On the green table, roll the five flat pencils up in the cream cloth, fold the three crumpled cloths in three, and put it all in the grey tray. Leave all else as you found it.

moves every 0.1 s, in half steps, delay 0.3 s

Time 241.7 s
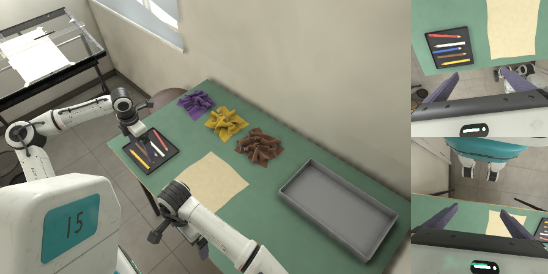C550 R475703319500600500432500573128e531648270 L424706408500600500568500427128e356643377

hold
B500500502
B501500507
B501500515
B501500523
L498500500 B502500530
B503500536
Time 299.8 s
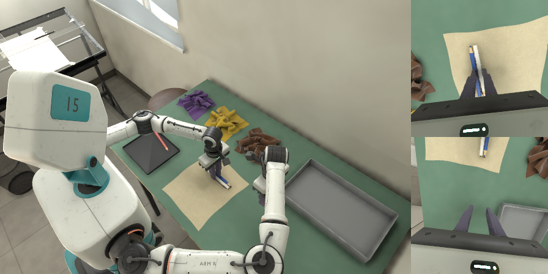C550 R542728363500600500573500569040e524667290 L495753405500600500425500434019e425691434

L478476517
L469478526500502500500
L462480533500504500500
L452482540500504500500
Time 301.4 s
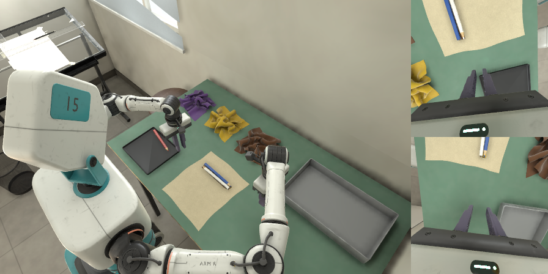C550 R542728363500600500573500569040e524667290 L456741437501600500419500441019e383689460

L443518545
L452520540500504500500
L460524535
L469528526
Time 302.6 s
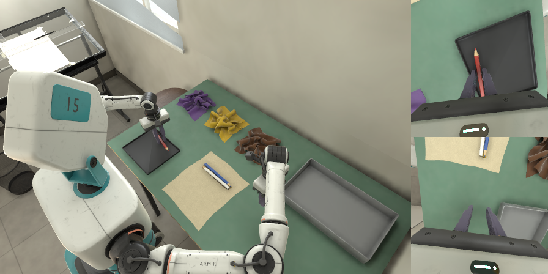C550 R542728363500600500573500569040e524667290 L427755461500600500415500447019e352691461

hold
hold
L500500500500500500497
hold
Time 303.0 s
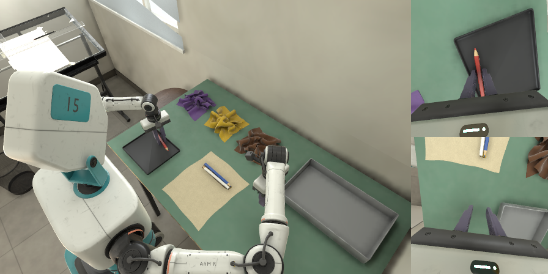C550 R542728363500600500573500569040e524667290 L427757461500600500415500447019e352691461

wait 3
L500500500500500500497
hold
L500500500500500500497
hold
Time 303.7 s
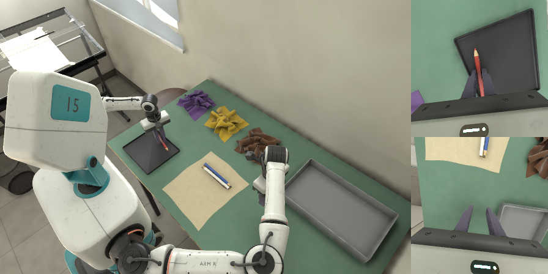C550 R542728363500600500573500569040e524667290 L427757461500600500415500447016e352691461

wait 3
L500496500
L500494500
L500490500
L502484498
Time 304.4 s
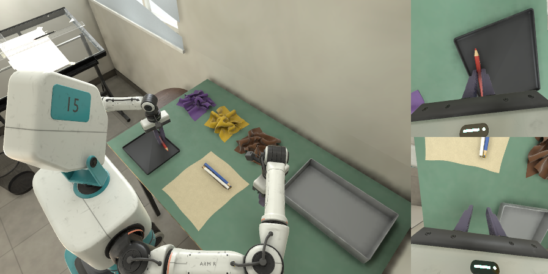C550 R542728363500600500573500569040e524667290 L427757461500600500415500447012e352691461

L504478498
L505476495
L513474490
L520472483500498500500
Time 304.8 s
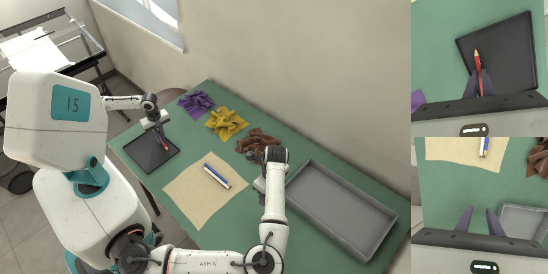C550 R542728363500600500573500569040e524667290 L427755461500600500415500447012e352691461

L531472476
L539474469500498500500
L548478462500496500500
L555480455500496500500
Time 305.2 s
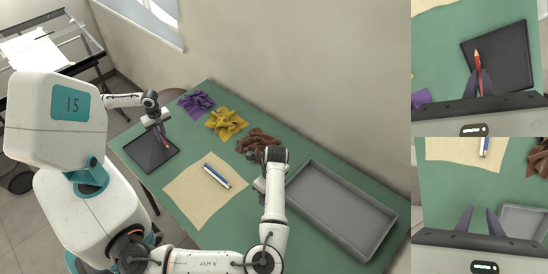C550 R542728363500600500573500569040e524667290 L430749458500600500416500446012e356689462

L563484450500496500500e574496497
L566488446500494500500e576490495
L572490443500494500500e583496488
L575492441500496498500e586500482
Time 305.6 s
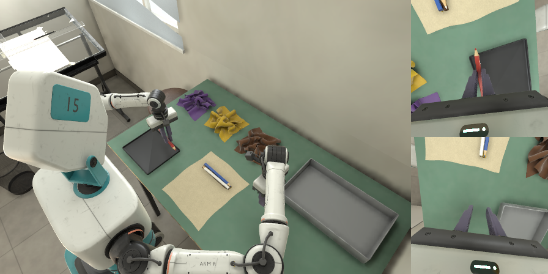C550 R542728363500600500573500569040e524667290 L441744450500600500417500444012e368689462

L577494438500496498500
L575498441500494500500
L577500440500494500500
L575504441500494498500
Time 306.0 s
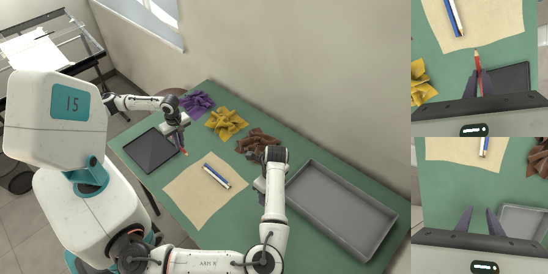C550 R542728363500600500573500569040e524667290 L454741439500600500419500441012e386688460

L572506441500494498500
L570508445500496498500
L565512450500496498500
L559514453500496498500
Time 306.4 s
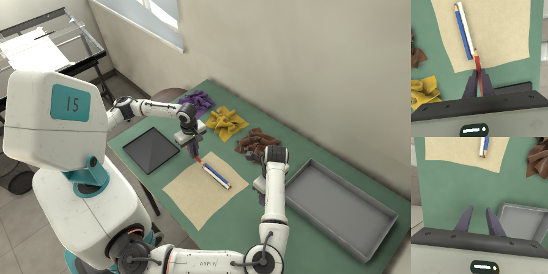C550 R542728363500600500573500569040e524667290 L473741424499600500422499437012e405688452

L553518457502496498500
L544520465
L535522474500498498500
L526524481e519502478
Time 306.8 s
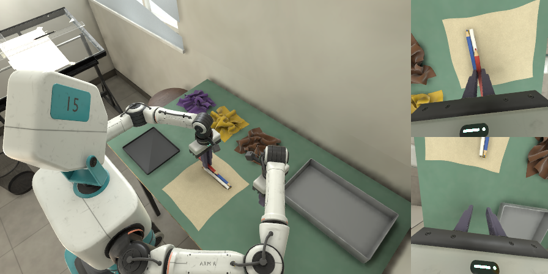C550 R542728363500600500573500569040e524667290 L486743414499600499424499435012e420688441

L517524488
L509522493
L503520496
L502516498
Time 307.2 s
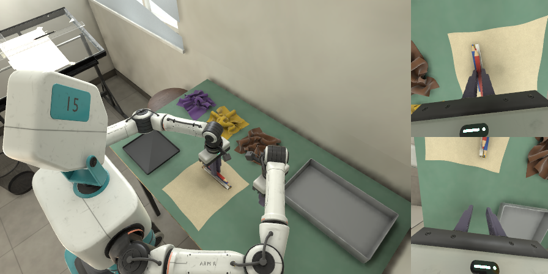C550 R542728363500600500573500569040e524667290 L495748407500600500426500433012e426689433

L502510500
L500506500
L500504500
L500502500500498500500
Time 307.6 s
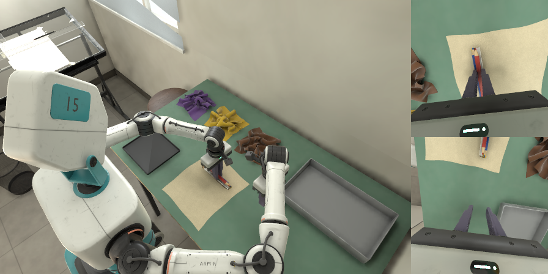C550 R542728363500600500573500569040e524667290 L497753405500600500426500433012e427691432

hold
hold
hold
L500500500
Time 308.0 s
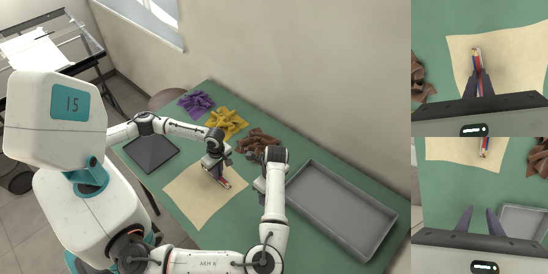C550 R542728363500600500573500569040e524667290 L497754405500600500426500433012e427691431

L500498500500500500508
hold
hold
hold
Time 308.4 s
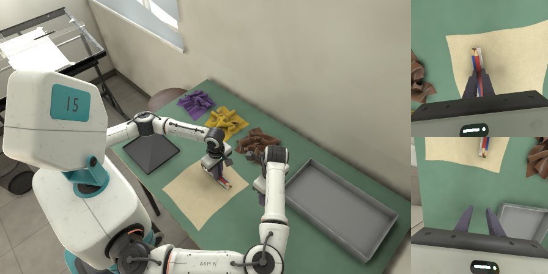C550 R542728363500600500573500569040e524667290 L497754405500600500426500433012e427691431

hold
hold
hold
hold
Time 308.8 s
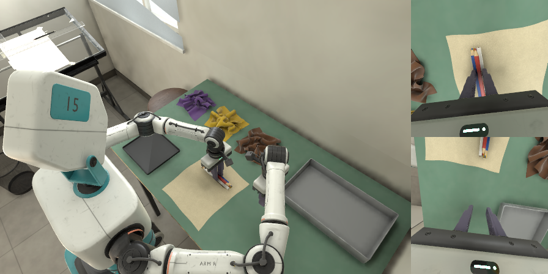C550 R542728363500600500573500569040e524667290 L497754405500600500426500433020e427691431

L500498502
R500500502 L500496502
R499500506 L500490500
R497502510 L500484500
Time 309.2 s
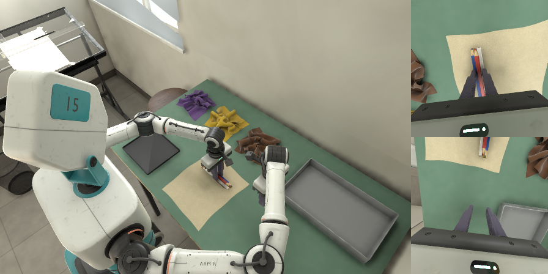C550 R542728363500600500573500569040e524667290 L497754405500600500426500433020e427691431

R494504519 L498480504
R491506525500500500497 L497478510
R488508532 L496478521
R484512538 L493478529
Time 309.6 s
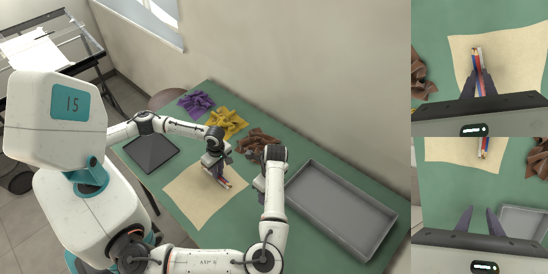C550 R541728364500600500573500569040e524667291 L497752405500600500426500433020e427690432

R483516544 L490482537
R482518549500502500495 L491488545500500500503
R478522551 L490492552
R476526551 L488496554
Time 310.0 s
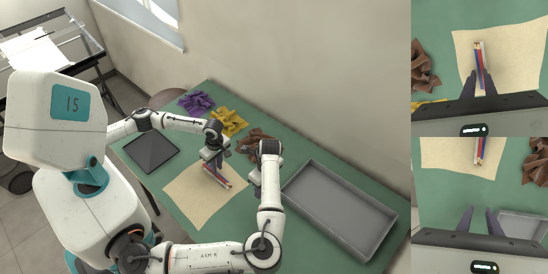C550 R538731372500600500573501569037e525667298 L496746410500600500426500433020e426688434

R476528549 L487500556
R475530547502502500496e493502541 L486504554
R477534543e493504539 L488508552
R480534539e492512537 L490512548
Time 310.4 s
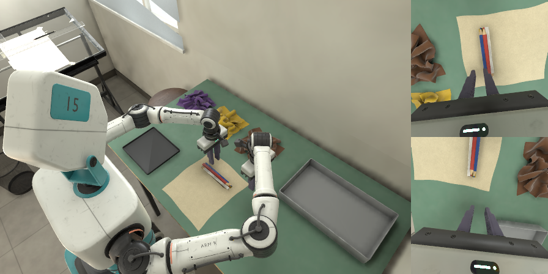C550 R534735382499600499573501568032e524669308 L494745420500600500426500433023e422687439

R484536532e493518529 L493516541500500500503e485500512
R487534526 L494518535
R490532517 L495518525
R493532509 L496520517
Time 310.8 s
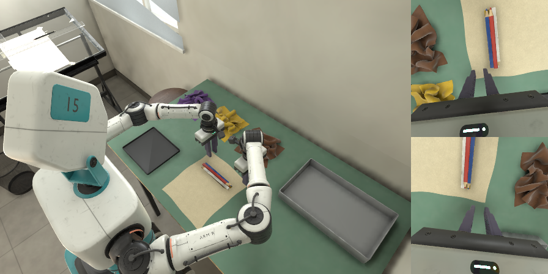C550 R529744393500600500574501567028e522671317 L491747433500600500426500433023e417688443

R497524504 L499518508
R498520502 L498516502
R500514502 L500510500
R500508500 L500506500
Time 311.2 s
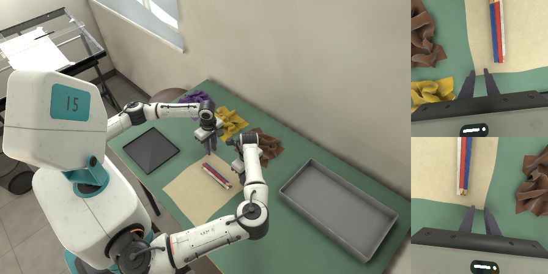C550 R527751396500600500574500567028e521674321 L490751438500600500426500433026e415689444

hold
hold
hold
R500502500 L500502500
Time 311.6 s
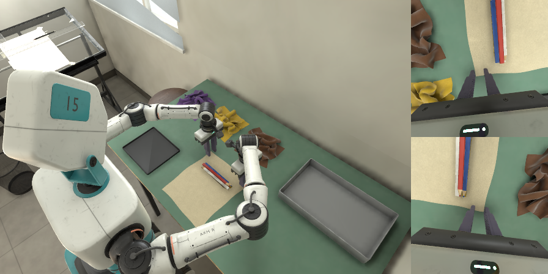C550 R526753396500600500574500567028e521676322 L490753438500600500426500433026e415690444

R500504500 L500504500
R498508500 L498508500
R498512502 L498510500
R498514502 L498512500
R498514500 L498514502
R496512500 L498514502
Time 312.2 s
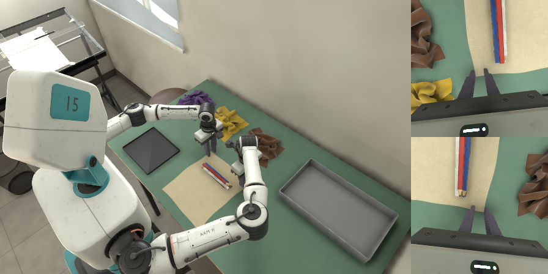C550 R526754396500600500574500567028e521677322 L490754438500600500426500433026e415691444

R496510502 L496512500
R498508502 L496510500
R498506500
R498504500500500500497 L500504502500500500497
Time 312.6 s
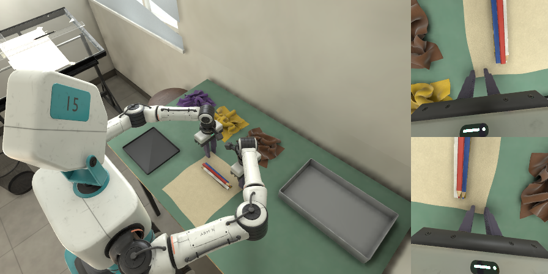C550 R526757396500600500574500567028e521678322 L489757438500600500426500433026e414692444

hold
hold
R500504500 L500504502500500500509
hold
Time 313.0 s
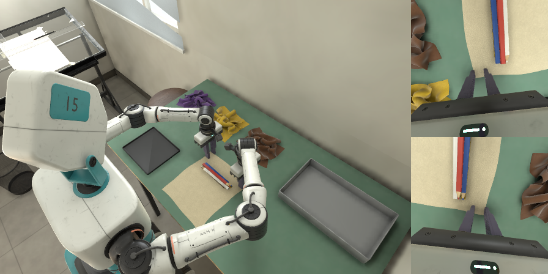C550 R525758397500600500574500567028e521678322 L489758438500600500426500433026e414693445

hold
hold
hold
hold
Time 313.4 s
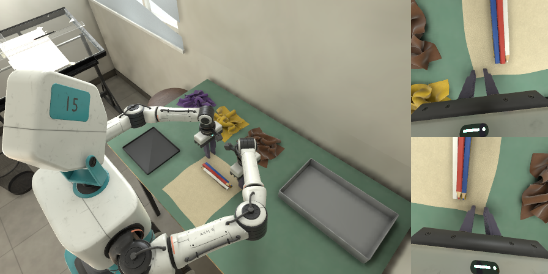C550 R525758397500600500574500567025e521678323 L489758438500600500426500433024e414693445

hold
R498504498500500500496 L498504498500500500496
R496504497 L496504498
R496504497500500500494 L496504497500500502494
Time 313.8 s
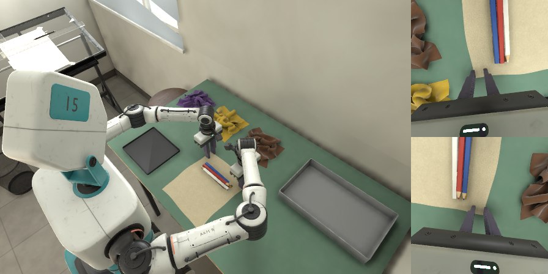C550 R525758397500600500574500567025e521678323 L489758438500600500426500433025e414693445

R495504495 L496504497
R496504497500500500494 L495504495
R495504495 L494504497500500500494
R493504493500500500496 L491504493
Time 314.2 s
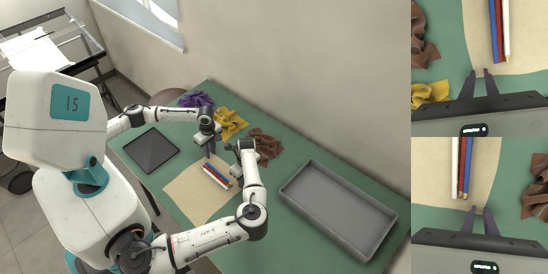C550 R525758396500600500574500567023e521678322 L489758438501600500426500433025e414693445

R491504491 L491504493500500500496
R495504495498500500497 L493504493
L498504496498500502497
R500504498500500502497 L498504498
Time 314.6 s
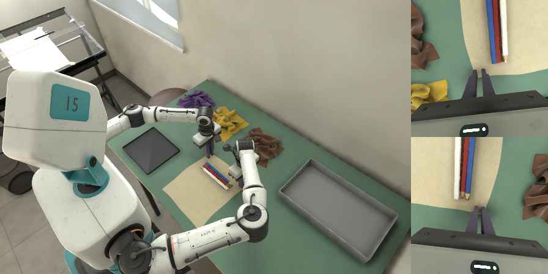C550 R524758395500600500574499567009e522678321 L488758437500600500426500433013e413693446

L500504500500500500497
hold
hold
R500500500 L500498500
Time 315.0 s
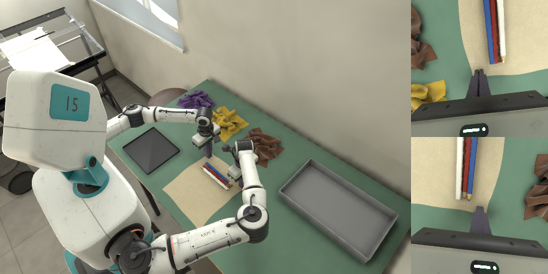C550 R523758395500600500574500567000e522678320 L487758436500600500426500433002e412693446

R500494500 L500494500
R500490500 L500488500
R500486500500500500510 L500486500500500500510
R500490498 L500490500
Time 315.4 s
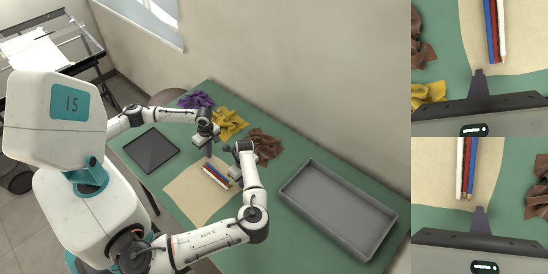C550 R523758395500600500574500567000e522678320 L487758436500600500426500433000e412693446

R500496498500500500528 L500496498500500500528
L498498498
R498500500500500500540 L496498498500500500537
R498500500500500500535 L496500498
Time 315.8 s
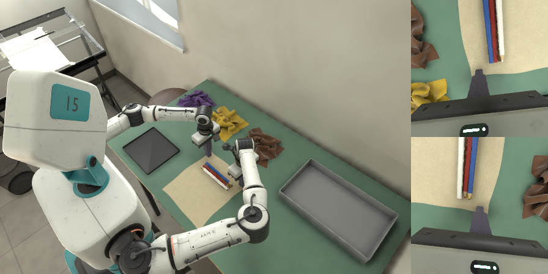C550 R523756394500600500574500567000e522677320 L487756436500600500426500433000e412692446

R498498498500500500522 L496500498500500500509
L496500498
hold
hold
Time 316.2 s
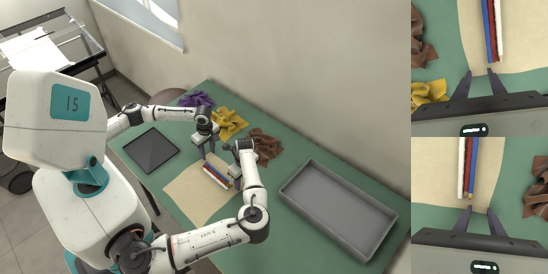C550 R523755394500600500574500567048e522677320 L486755436500600500426500433047e412692446

hold
R500502500 L500502500
R500504500 L500504498
R498508500 L498506498
R498510500 L498508500
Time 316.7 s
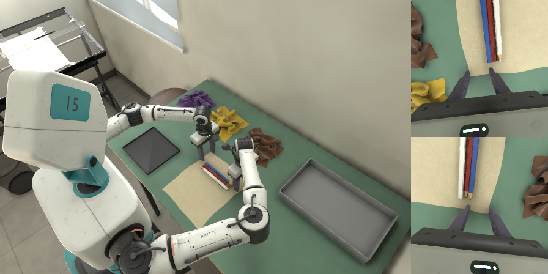C550 R523755394500600500574500567056e522677320 L486755436500600500426500433057e411692447

R498510500 L500510500
R498508500 L500510500
R498506500 L500508500
R498504500 L500506500
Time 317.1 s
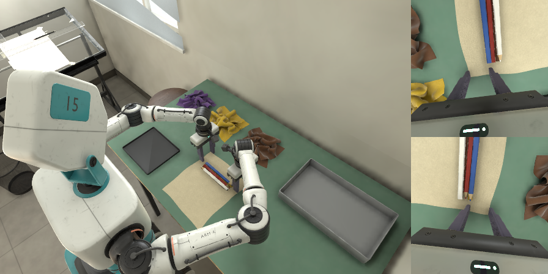C550 R522757394500600500574500567056e522678320 L485757436500600500426500433057e411693447

hold
hold
hold
R498502498500500500496 L498502498500500500495
R496502497 L498502496
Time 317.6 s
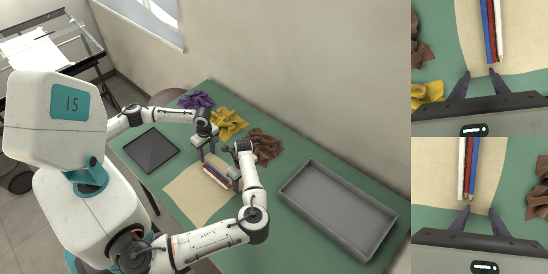C550 R522758394500600500574500567056e522678320 L485758436500600500426500433057e411694447

R496502497500500500494 L496502497500500500494
R498502496500500500494 L498502496500500500494
R498502496 L498502496
R498502496500500500494 L498502496500500500494
R498502496 L496502497
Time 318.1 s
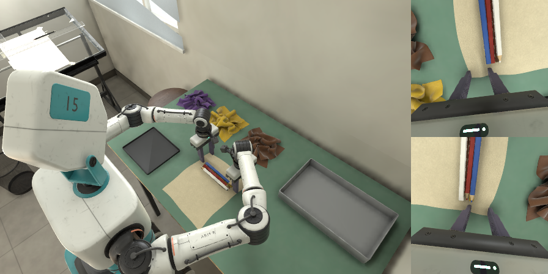C550 R521758394500600500574500567050e522678319 L485758435500600500426500433050e410694447

R498502496500500500496 L496502498500500500497
R498502496 L496502497
R498502496
L498502498
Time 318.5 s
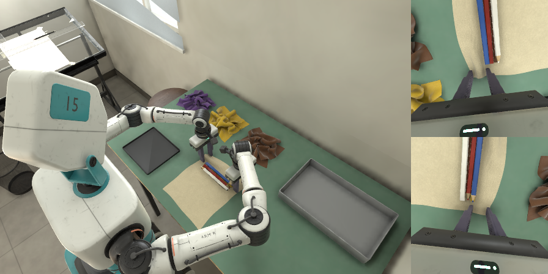C550 R521758393500600500574500567040e522678319 L484758434500600500426500433039e410694447

hold
hold
hold
R498502498498500500496 L498502498500500500496
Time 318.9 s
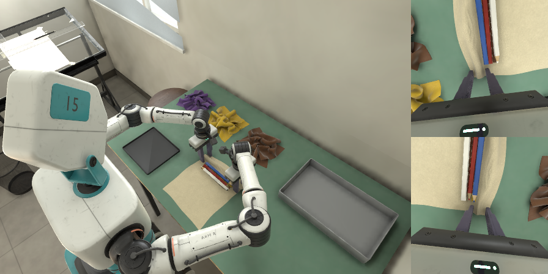C550 R520758393500600501574500567036e522678318 L484758434500600500426500433036e410694447

R496502497 L496502497
R496502497500500500494 L496502497500500500494
R498502496 L496502497
R498502496 L498502498500500500494
R498502496500500500494 L496502498
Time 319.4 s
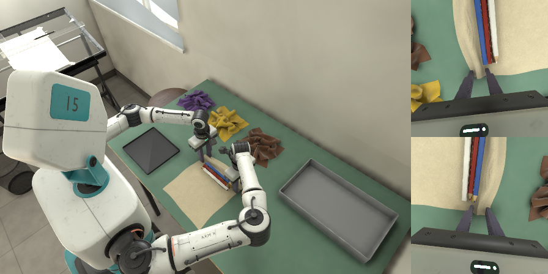C550 R520758392500600500574500567036e522678318 L483758433500600500426500433030e409694448

R496502497 L498502498500500500496e500496502
R496502497500500500494 L496502497e500496502
R496502497 L496502497500500500496e498498502
R498502496500500500494
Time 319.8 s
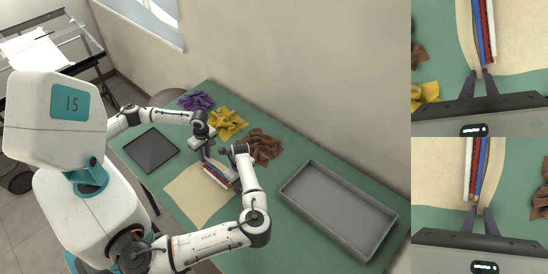C550 R519758391500600500574500567024e523678317 L482758433500600500426500433020e409695448

R498502496 L498502498500500500496
R498502496500500500496 L496502497
R495502495 L493502495500500500496
R493502495500500500497 L493502493
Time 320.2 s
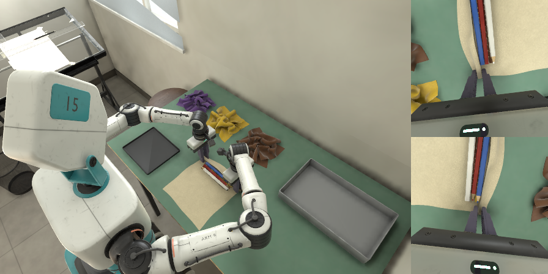C550 R518758391500600500574500567012e523678317 L482758432500600500426501433016e408694449

L496502497498500502496
R498502498
L500502500500500500504
hold
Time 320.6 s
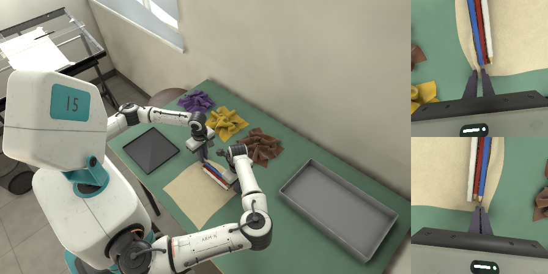C550 R517758390500600500574499567002e523678316 L481758431501600501426501433012e407694449

hold
L500500500
R500500498 L498498498
R500496498502500498500 L498496498502500498500
R498492498503500496500 L500492500503500496500
